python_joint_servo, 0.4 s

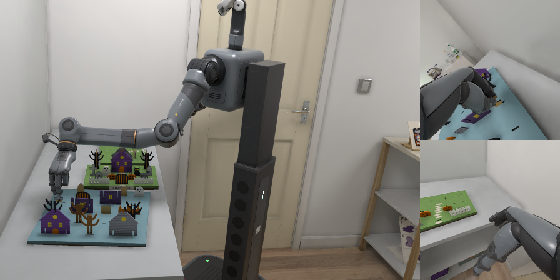R joints 26 72 -59 114 -135 27 -108, 431 -109 77, -10 52 -85, 99 2 -11, 96, tips 17 -13 122, 29 106 123, 6 107 125, -18 107 121. L joints -2 38 27 72 -4 -90 91, 286 756 92, -2 3 -100, 56 -83 -4, 0, tips 16 -40 123, 24 -53 125, 6 -53 124, -13 -42 57. Torso joints 808. Base. Camera -811 1639 764, 47 -82 -32, -85 -52 9
right.servo_j([0.452, 1.249, -1.030, 1.994, -2.356, 0.469, -1.880])
right.gripper.move(0.096)
right.move_thumb(0.017, -0.013, 0.122)
right.move_index(0.029, 0.106, 0.123)
right.move_middle(0.006, 0.107, 0.125)
right.move_ring(-0.018, 0.107, 0.121)
left.servo_j([-0.043, 0.667, 0.476, 1.253, -0.078, -1.573, 1.595])
left.gripper.move(0.000)
left.move_thumb(0.016, -0.040, 0.123)
left.move_index(0.024, -0.053, 0.125)
left.move_middle(0.006, -0.053, 0.124)
left.move_ring(-0.013, -0.042, 0.057)
torso.move(0.808)
base.move(0.000, 0.000, 0.000)

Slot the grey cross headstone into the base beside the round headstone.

right.servo_j([0.453, 1.250, -1.030, 1.995, -2.355, 0.469, -1.880])
left.servo_j([-0.176, 0.646, 0.455, 1.537, -0.027, -1.564, 1.428])
left.move_thumb(0.021, -0.066, 0.110)
left.move_index(0.023, -0.035, 0.117)
left.move_middle(0.006, -0.041, 0.117)
